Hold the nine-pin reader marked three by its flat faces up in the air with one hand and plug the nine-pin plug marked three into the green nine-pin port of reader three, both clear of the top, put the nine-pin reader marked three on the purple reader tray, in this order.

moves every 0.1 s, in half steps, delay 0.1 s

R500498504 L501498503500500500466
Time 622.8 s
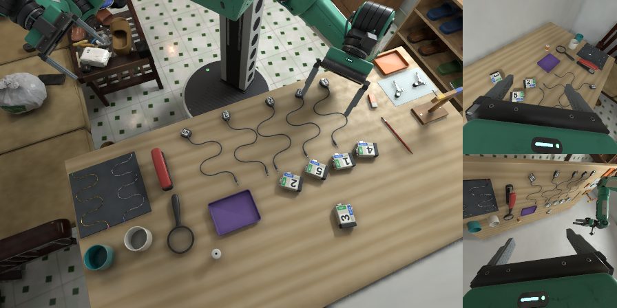C567 R407640375576551459561468572110e360674467 L559648346458559431416503554110e618689428

L504504489503496499500
L514516467507490495500
R499498502 L523528444514482492500
L531536426519476490500
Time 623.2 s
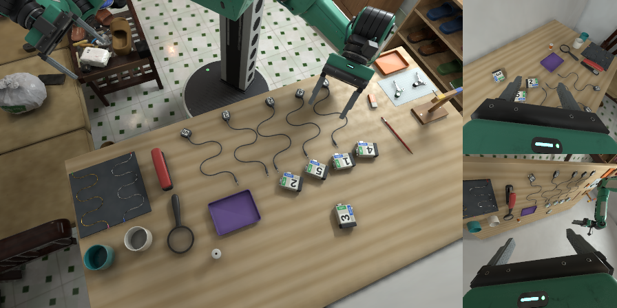C567 R407640376576551459561467572110e360674467 L561650341462563432414503550076e619687427

L534540416519474490500
L535544414520472489500
L537546415518472489500
L538548418514474492500
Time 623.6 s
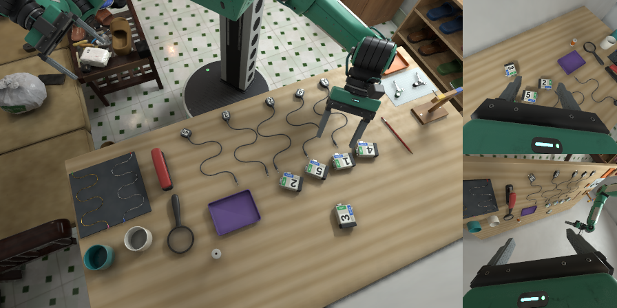C567 R407640375576551459561467572110e360674467 L568660323480575437406503533076e623676419

L539554423513474494500
L542560427509474496500
L543564432504476498500
L542568439500478500500e502476485
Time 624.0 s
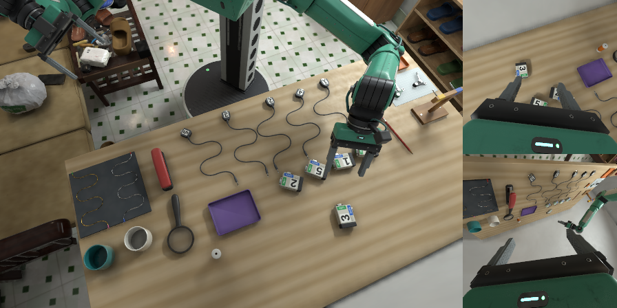C567 R407640375576551459561467572110e360674467 L577673306494581442401505516076e624666412

L541572445496480500500
L541576448493480501500
L542578450491482504500
L544580451491482504500
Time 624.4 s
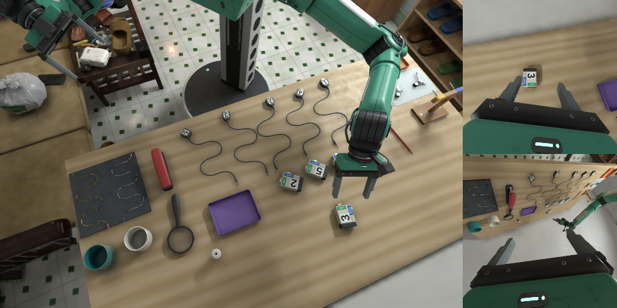C567 R407640375576551459561467572110e360674467 L586689294503580439400504501076e624664409

L542578455491482504500
L538570457489484503500
L531560465491486504500
L524546474494490503500
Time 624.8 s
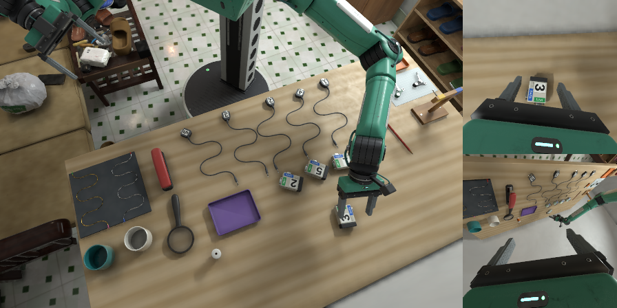C567 R407640375576551459561467572110e360674467 L594705284508576435401501489076e622666407

L513526485495494501500
hold
hold
L501496503
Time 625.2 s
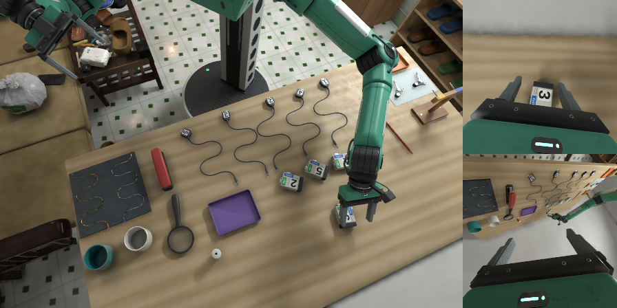C567 R407640375576551459561467572110e360674467 L597710281510574434401500485076e620669406

L501498503500500500494
L493506505
L481518510
L479528509
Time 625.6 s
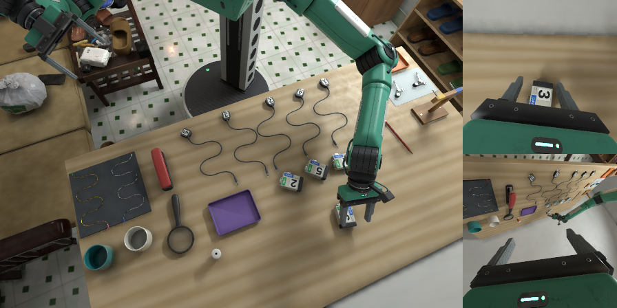C567 R407640375576551459561467572110e360674467 L596712281510574434401500485070e620669406

L490530501
L499526497
L501522498500502500500
L500512500
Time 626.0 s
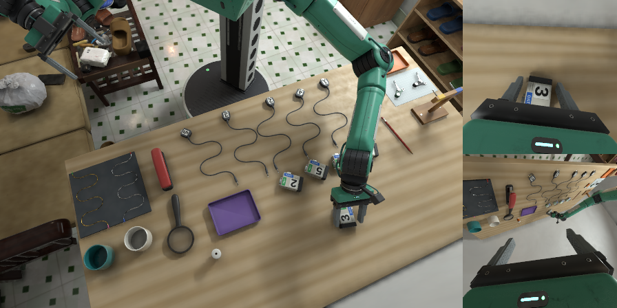C567 R407640375576551459561467572110e360674467 L594718281510574434401500485070e618673406

hold
L499496502
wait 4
L500494504
hold
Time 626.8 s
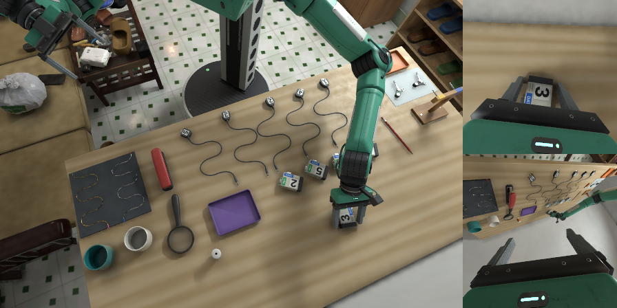C567 R407640375576551459561467572110e360674467 L594720280509574434401500486070e618673406

L500494504
hold
hold
L501498503500500500460
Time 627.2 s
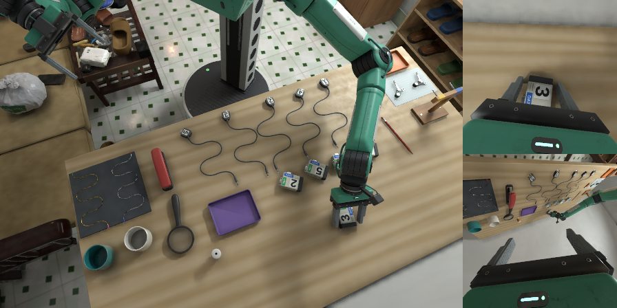C567 R407640375576551459561467572110e360674467 L594719281509574434401500486070e618673406

L501496503500500500460
L499496502500500500460
L498496503500500500490
L500496504500500500490
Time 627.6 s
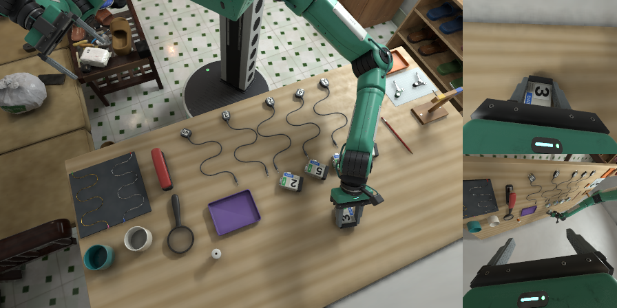C567 R407640375576551459561467572110e360674467 L594719281509575434401500486049e618673406

L501496503498500499490
hold
L498496503500500500500
hold
hold
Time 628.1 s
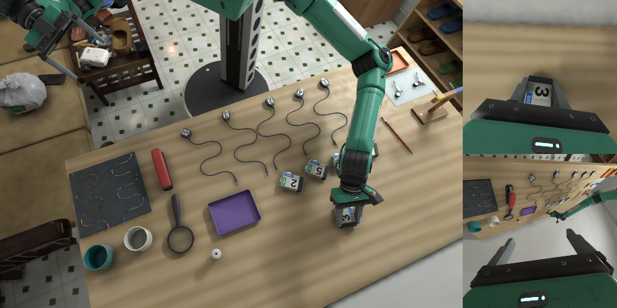C567 R407640375576551459561467572110e360674467 L594719281509574434401500486049e618673406

hold
R499494502 L501492503
R499482502e501484498 L501480503e498482496
R500464504e501466498 L499462502e498464496
R500450504e501454498 L499448502e498454496
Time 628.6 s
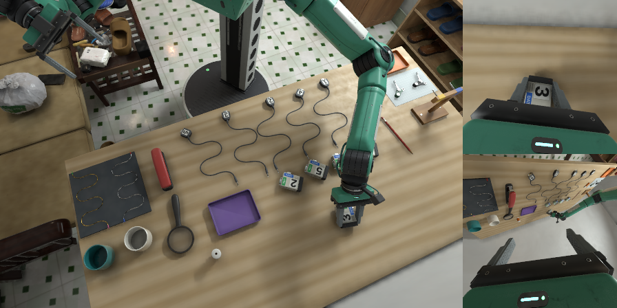C567 R407637375576551460561467572110e360673467 L594717281509574434401500486049e618672406

R500448504e500452496 L500446504e498454496
R499448502e500452496 L500446504e499454497
R498458503e501458498 L500456504e498460496
R500474504e503470502 L501472503e495470497
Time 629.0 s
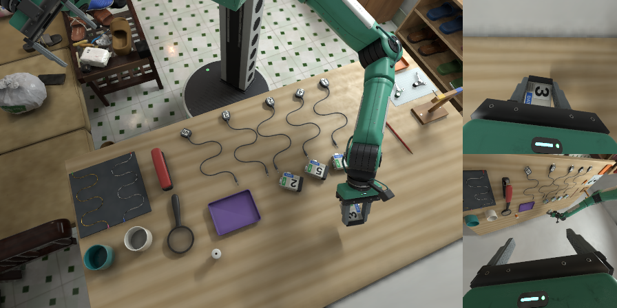C567 R407627375576551459561467572110e359663466 L594706281509574434401500486049e618662406

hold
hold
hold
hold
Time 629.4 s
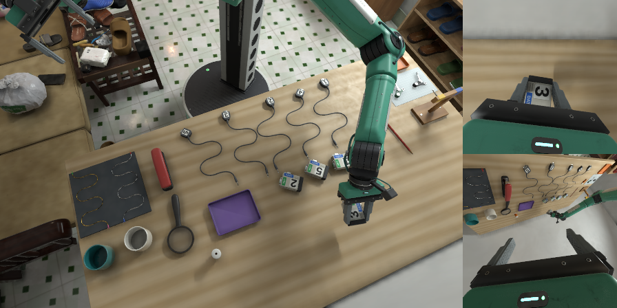C567 R407625375576551460561467572110e360659467 L594704281509575434401500486049e618658406

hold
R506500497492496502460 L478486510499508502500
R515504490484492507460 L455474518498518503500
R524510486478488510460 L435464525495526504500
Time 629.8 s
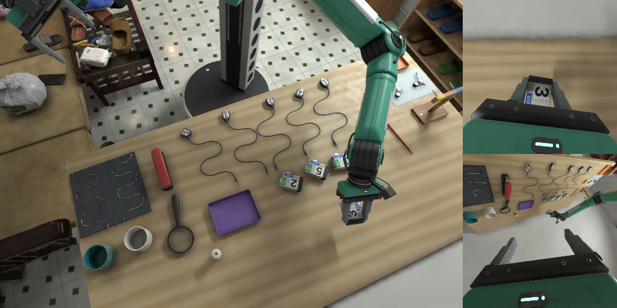C567 R408625374576551459560471575091e360659467 L591703282506574433401499490049e618658406

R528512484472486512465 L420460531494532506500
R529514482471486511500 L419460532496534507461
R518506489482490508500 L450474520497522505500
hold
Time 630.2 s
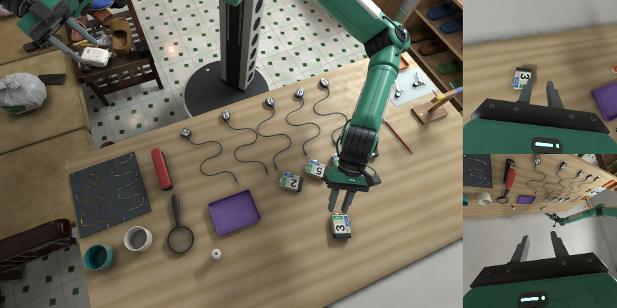C567 R413628370576549457554490584045e363662465 L576695287489572432401495512018e621655410

hold
L511508493501498498540
L522520482502494497540
L531534469502490497540
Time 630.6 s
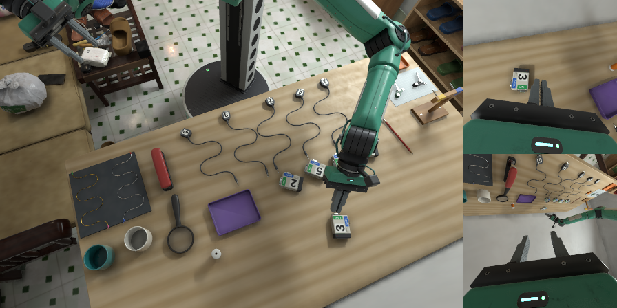C567 R414628370576549457553491584045e364662464 L577697286489572432401496512015e621655409

L537540463502488497540
L539540464502490497532
L537536468502490497500
L529528477502492497500
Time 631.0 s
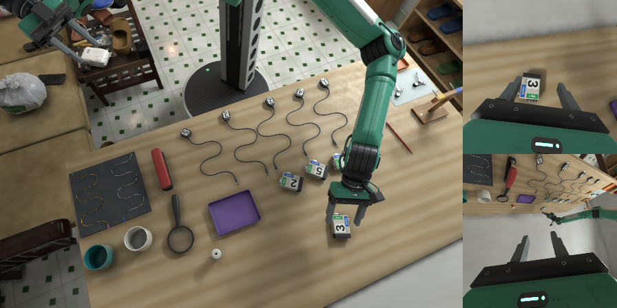C567 R414628370576549457553491584045e364662464 L584706278495574433400498504076e617657404

L521520484500494496500
R501498503 L511510493
R501498503
hold
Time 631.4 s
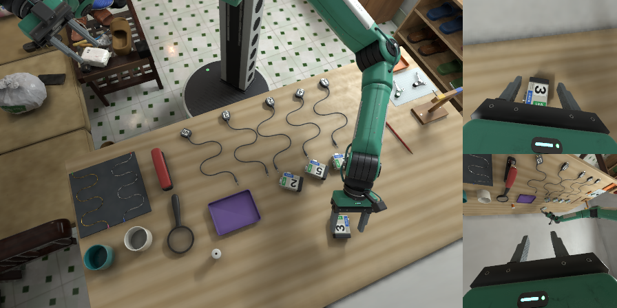C567 R414628370576549457553491584045e364662464 L588710274500574433400500501076e614659401

hold
L498516499500498500494
L499534495
L499538493
L500528496500500500500
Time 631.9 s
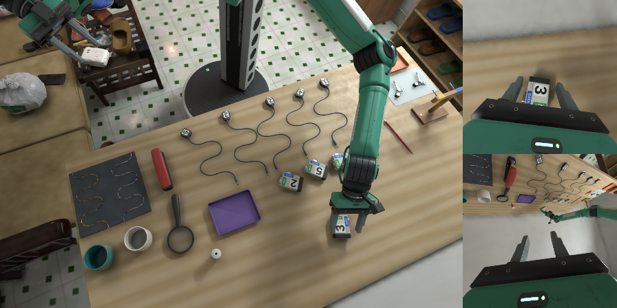C567 R414628370576549457553491584045e364662464 L588714274500574433400500500070e612661400

L501520498
L498512499
hold
L499500502
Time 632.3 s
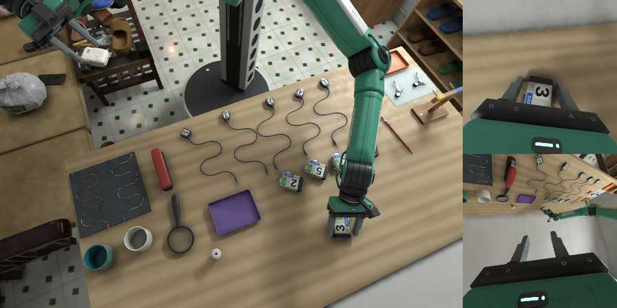C567 R414628370576549457553491584045e364662464 L588719272500574433400500500070e609664399

hold
hold
R504502500494496503500 L500496504500500500460
R511506497488494505500 L500496504500500500460
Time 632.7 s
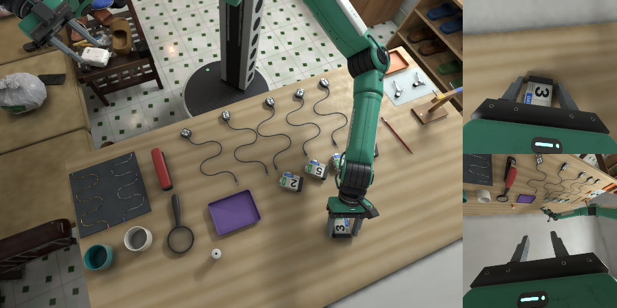C567 R414628370576549457553492584045e364662464 L588719272500574433400500500067e609665399

R519510495484492507500 L501496503500500500460
R523510492482490508500 L501496503500500500490
R527512490479490509500 L501496503500500500490
R527514490479490509500 L499492502500502500490
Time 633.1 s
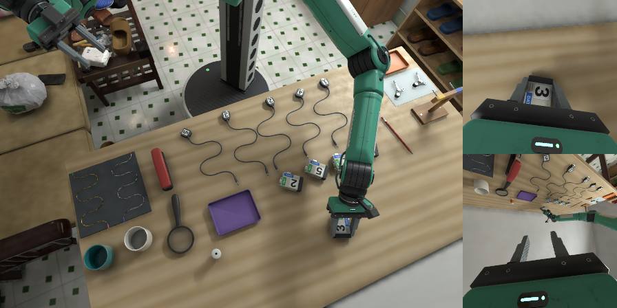C567 R418630368576548456547505588045e365663463 L588719272500575433400500500050e609664399

R524512491479490509500 L499470502499504502500
R523510492478490510500 L495442504498510503500
R523512492478490510500 L482418511498518503500
R526512492481488510500 L466406520496524502500
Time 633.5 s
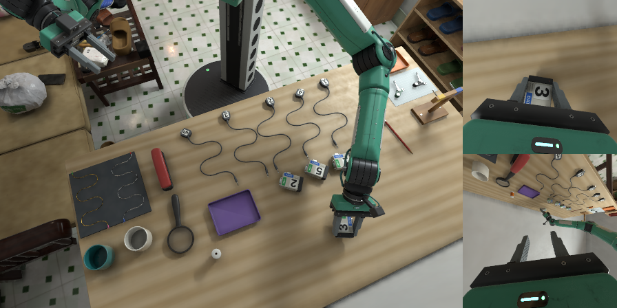C567 R423633365576547455540522589045e368666462 L587712272495574433400499505049e612661399

R524514491481488510500 L444412533495530504500
R524512491479490509500 L429428545495534504500e528470520
R524512491479490509500 L417442552494536503500e520484521
R524510491481490510500 L411450555493538505500
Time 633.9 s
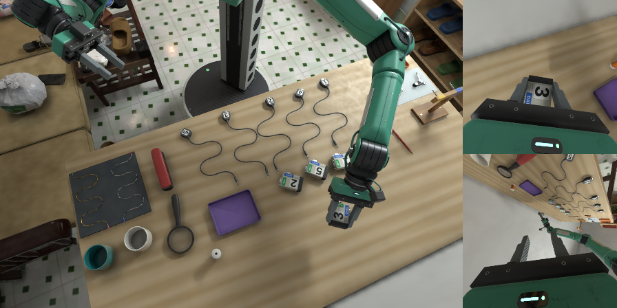C567 R429637363577545454530538588045e371668461 L575696279479572433404497527049e619651403

R521510491481490510500 L408454556493538505500
R521512491479490509500 L407456558493538505500
R521512491478490510500 L408456560493536505500
R522510494479490509500 L408456560494536503500
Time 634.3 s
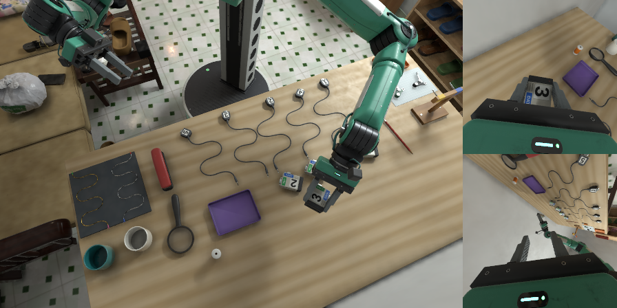C567 R433639360577544453520552583045e374670459 L556686291460567438415496552049e622650407

R520510493479490509500e520512493 L409458559494538503500
R518512492479490509500 L408458560493538505500
R518510492480490511500 L408460560494538506500
R519508495481490510500 L406460559497538505500
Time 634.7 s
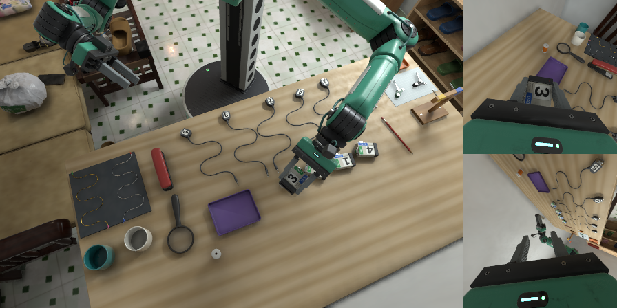C567 R438642358578542453510566575045e377672459 L537678303443563448431498572049e623650408

R517508494479490509500 L405462558497538505500
R516510493479490509500 L403462557499536506500
R516510493479490509500 L404466556501536507500
R517508494478490510500 L402466555502538508500
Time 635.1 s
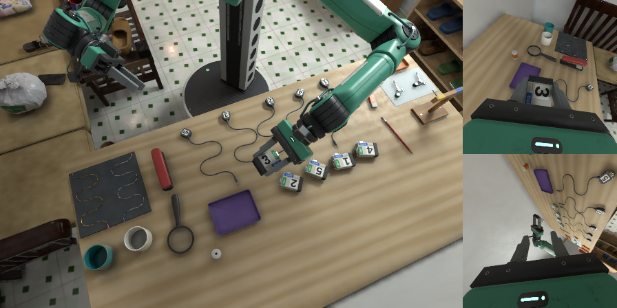C567 R442644356578540452500576564045e379674458 L517671315429560464453496588049e621647403

R517508494480490511500 L403468553502538508500
R517508494481490510500 L401468552504536509500e441548450
R515508495479490509500 L401470552505536507500e429562450
R515510495479490509500 L401472552505536507500
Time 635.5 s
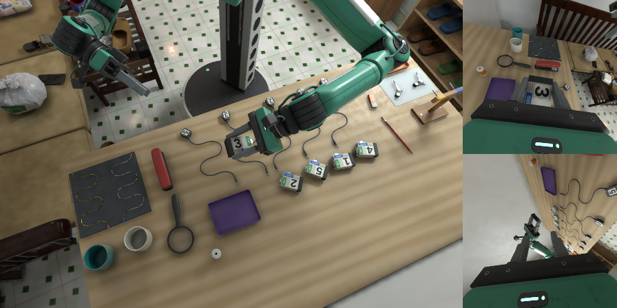C567 R446647354579539453490585552045e382675457 L497665325419557486478492597049e613650393

R515508495479490509500 L401470552505536507500
R517508494479490509500 L403470553505536507500
R517508494479490509500 L406470552505536507500
R516510496481492510500 L409472551505536507500
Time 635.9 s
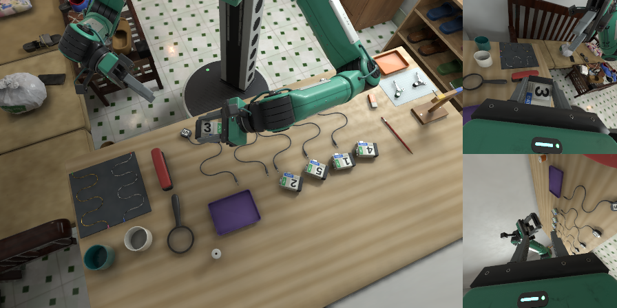C567 R449649352580536453480591537045e384676456 L476659336416552511505488599049e596661382

R514508496483492509500 L422476543503530506500
R510504499487494506500 L441480535501522505500
R507502499491496504500 L458484525502516504500
R506502501494496503500 L470488520501512503500
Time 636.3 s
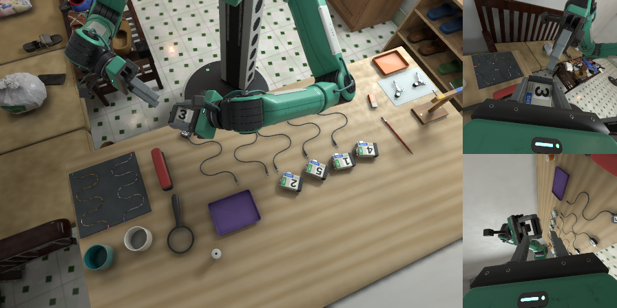C567 R452651350581536453474593525045e386676455 L461655344417549529525486596049e579666375

R503500502495498501500 L484492512501506503500
Re509504496 L494496506
hold
hold
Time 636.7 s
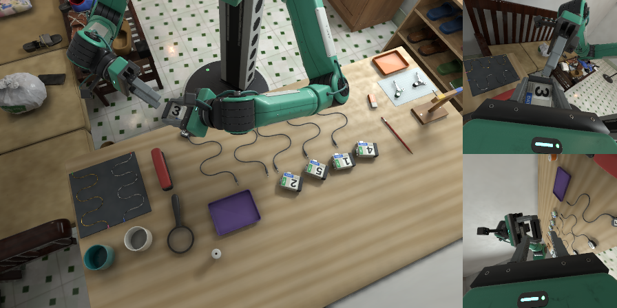C567 R452651350581535453472594522045e387677455 L458654345418547533529486595049e574667373

hold
hold
R498496503 L499500502
R499494506
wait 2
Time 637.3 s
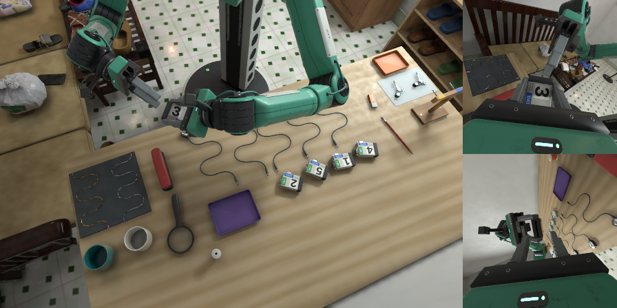C567 R452651350581535453473594522045e387677455 L458654345418547533529486595049e574667373

hold
R514502492502500501500
R531506481
R547510474502500501500
R553518472
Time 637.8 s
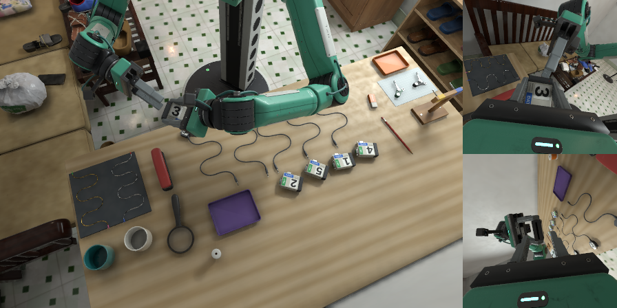C567 R455651348581536453472593523045e389676453 L458654345418547532529486595049e574667373

R546516476
R533512482499500502500
R522508490
R516506496
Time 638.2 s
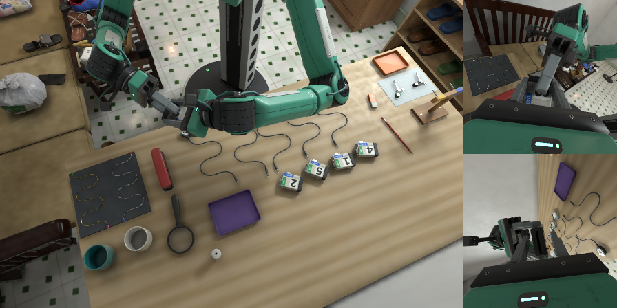C567 R465655342581537454471593524045e395675448 L458654345418547532529486595049e574667373

R508502498
hold
hold
hold
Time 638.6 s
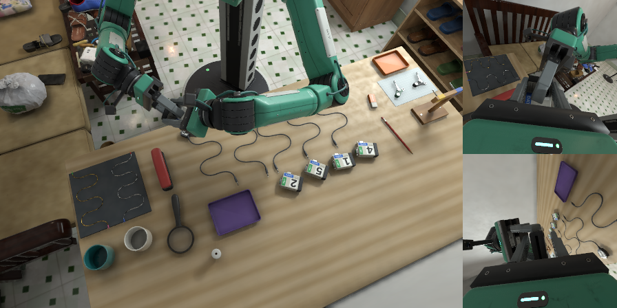C567 R467656341580537453471593523045e396675447 L458654345418547532529486595049e574667373

R500498504500500500460
R500498504500500500460
R498498503500500500462
hold
hold
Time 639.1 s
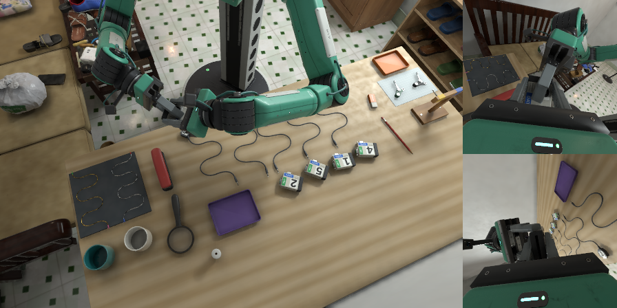C567 R467656341581537453471593523021e396675447 L458654345418547533529486594049e574667373

hold
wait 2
L500498504498500499525
hold
hold
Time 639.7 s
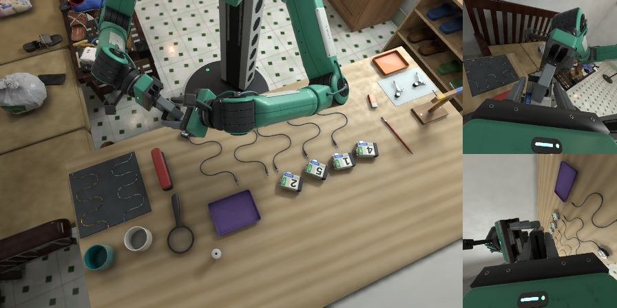C567 R467656341580537453471593523021e396675447 L458654345418547533529486594070e574667373

hold
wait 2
L510492499
L526482492
L546470485
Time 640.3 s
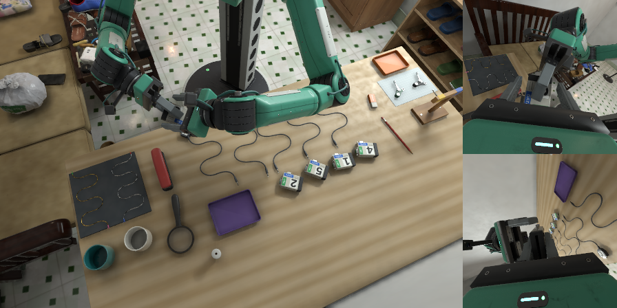C567 R467656341580537453471593524021e396675447 L459653345418547532529486595074e575667373

L565460479
L578466480497506498500
L584484486493516496500
R501494503 L573510498491524495500
